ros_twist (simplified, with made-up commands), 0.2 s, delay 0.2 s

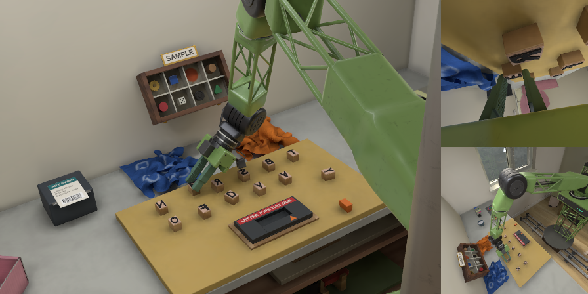R 916 182 41, -12 71 -69, -99 -17 0, 30. Base. Camera -321 430 934, 82 -22 -52, -30 -95 -7

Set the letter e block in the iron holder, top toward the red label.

twist: {linear: {x: 0.000, y: 0.000, z: 0.012}, angular: {x: 0.00, y: 0.00, z: 0.00}}
gripper: {position: 0.025}
cmd_vel: {linear: {x: 0.000, y: 0.000}, angular: {z: 0.00}}
